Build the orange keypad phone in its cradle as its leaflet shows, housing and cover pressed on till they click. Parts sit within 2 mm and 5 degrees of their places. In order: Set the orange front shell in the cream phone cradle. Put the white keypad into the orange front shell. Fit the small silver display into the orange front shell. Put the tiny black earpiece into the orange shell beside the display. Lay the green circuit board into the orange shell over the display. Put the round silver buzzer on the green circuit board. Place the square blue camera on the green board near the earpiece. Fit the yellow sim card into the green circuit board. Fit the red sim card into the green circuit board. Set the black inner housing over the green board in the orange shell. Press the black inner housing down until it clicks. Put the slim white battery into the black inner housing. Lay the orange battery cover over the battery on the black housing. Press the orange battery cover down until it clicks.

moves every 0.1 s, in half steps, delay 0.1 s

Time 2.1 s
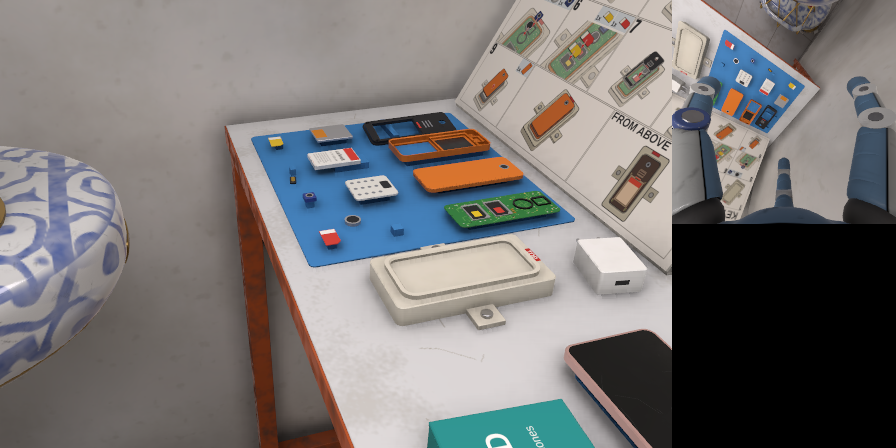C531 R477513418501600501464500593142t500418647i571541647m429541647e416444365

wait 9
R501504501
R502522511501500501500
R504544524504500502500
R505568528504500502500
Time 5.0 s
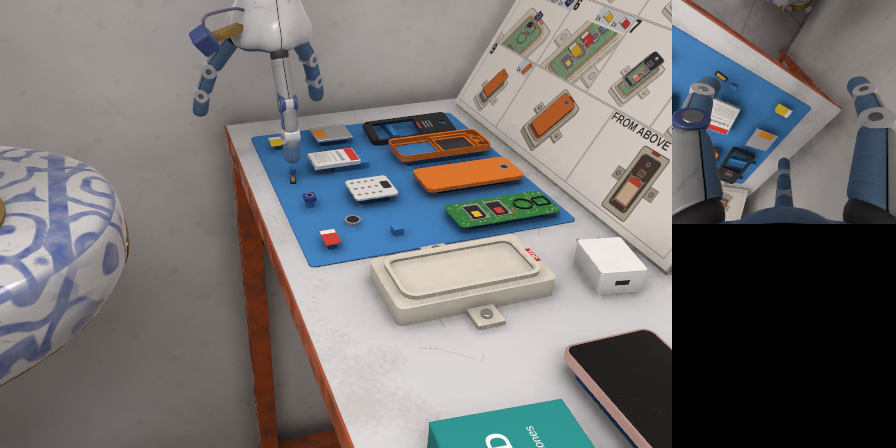C531 R479573431495599513465486593142t500418647i571541647m429541647e440453385

hold
R500500500
R500510500
R499520499
R499520499
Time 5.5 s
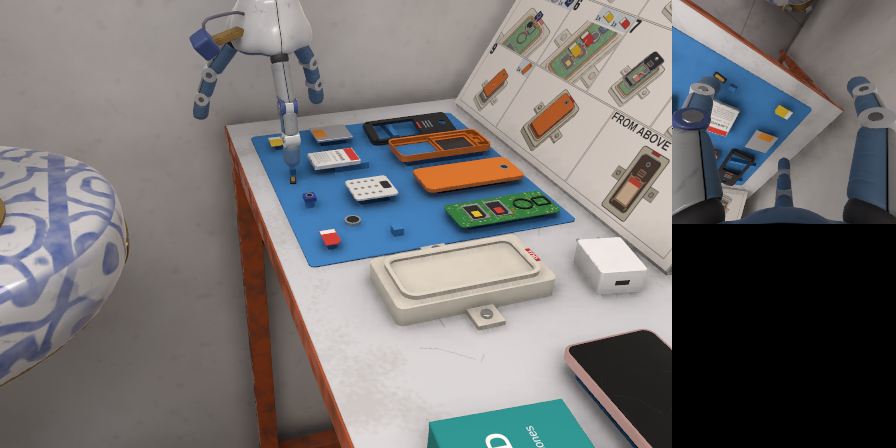C531 R479575431495599513465486593142t500418647i571541647m429541647e441453386

R499514499
R500508500
hold
hold
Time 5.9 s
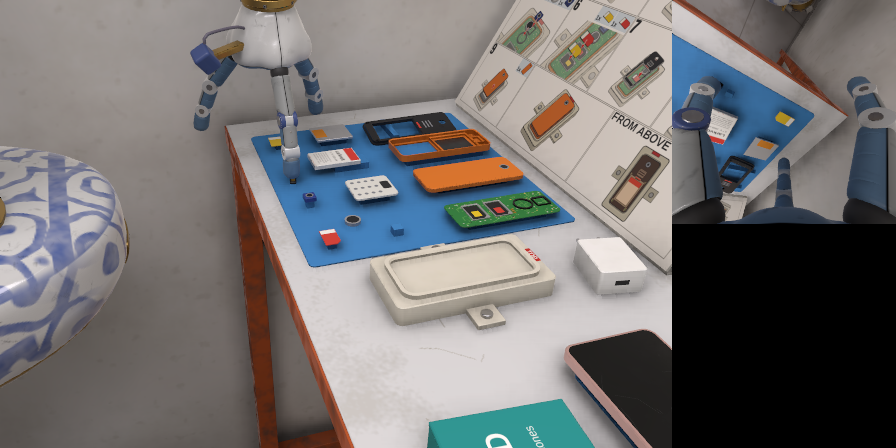C531 R479578430495599513465486593142t500418647i571541647m429541647e443454387

hold
R500500500
R500504500
hold
R501504499
R501506499
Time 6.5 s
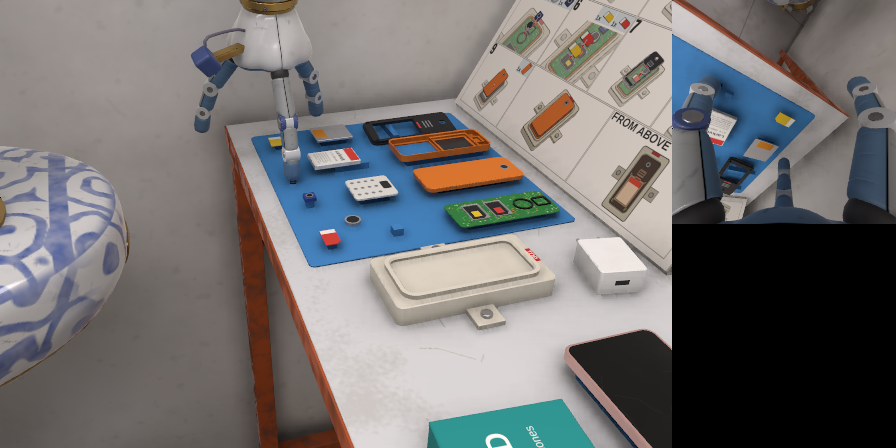C531 R479579430495599513465486593142t500418647i571541647m429541647e443454387

R500506500
R500498500
R500498500
hold
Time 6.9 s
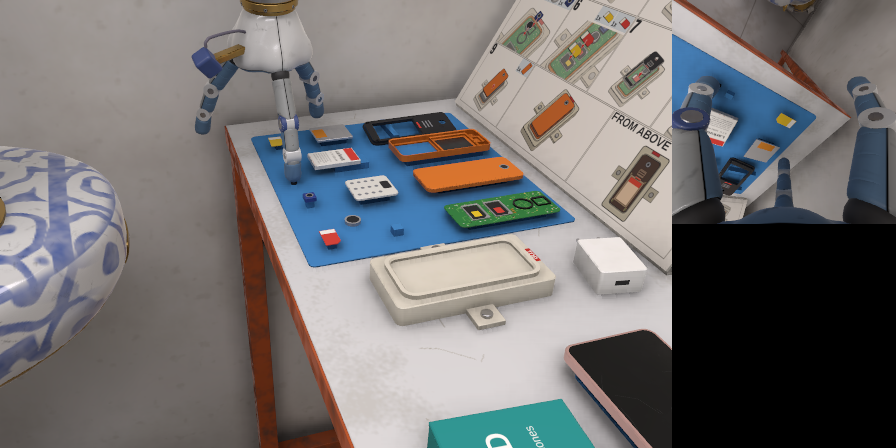C531 R480579430495599512465487593142t500417646i571541647m429541647e443455388

hold
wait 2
R497500500
R492500500
R489500500t500501501
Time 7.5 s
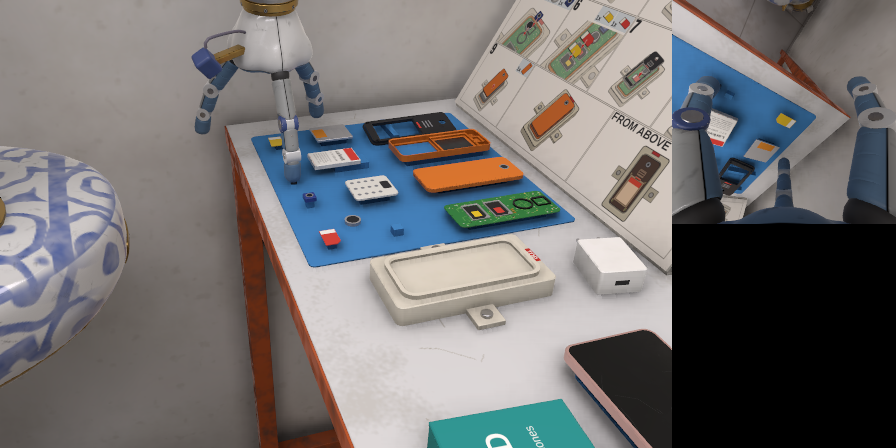C531 R479579430495599512465487593142t500417646i571541647m429541647e443454388

R489500500
R486502500
R486502500t500501500
R489500500
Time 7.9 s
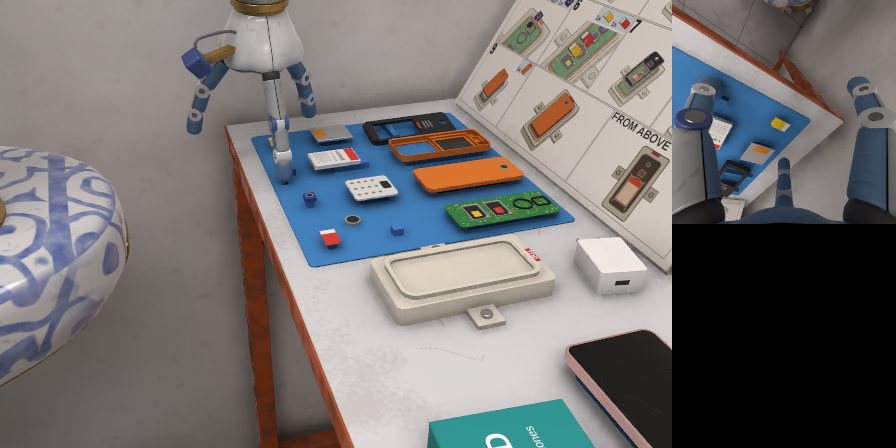C531 R477579430495599512465487593142t500417647i571541647m429541647e442454387

hold
R499500499t500501500
hold
hold
R500496500
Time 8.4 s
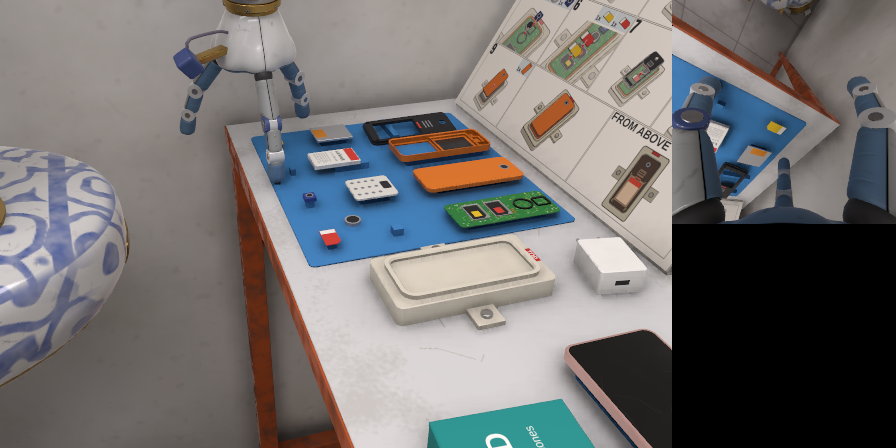C531 R475579430495599512465487593142t500418647i571541647m429541647e441453387

R500490500
R500480500
R500472500t500499500
R500478500
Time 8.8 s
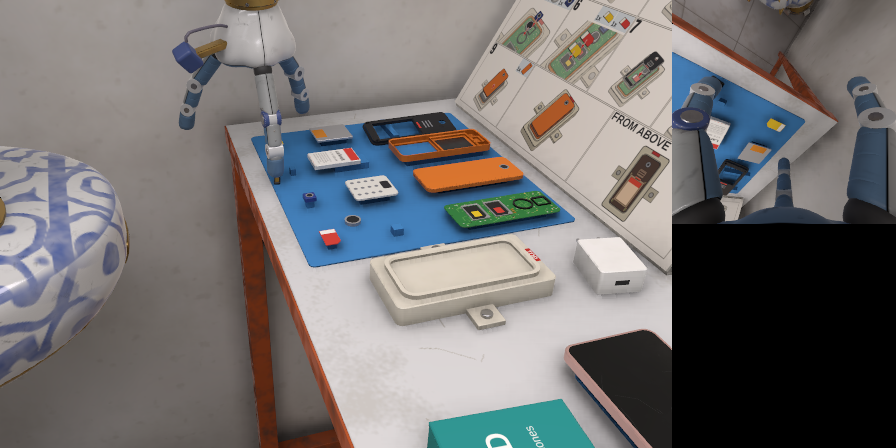C531 R475577430495599513465486593142t500419647i571541647m429541647e440452386

R500490500
hold
R500498500
hold
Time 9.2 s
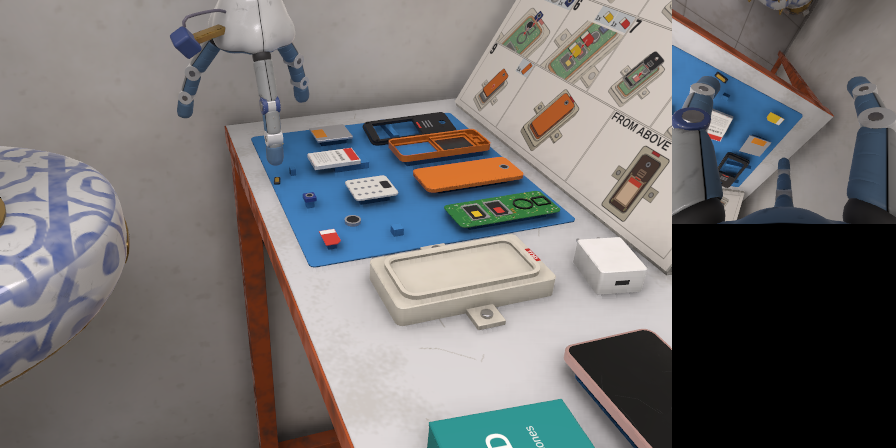C531 R475574430495599513465486593142t500418647i571541647m429541647e438451384

hold
R506496500500498500500t500503500i498499500m502499500
R510490499499494499500t500509500i493496500m507496500
R516488499499492499500t500512500i490494500m510494500
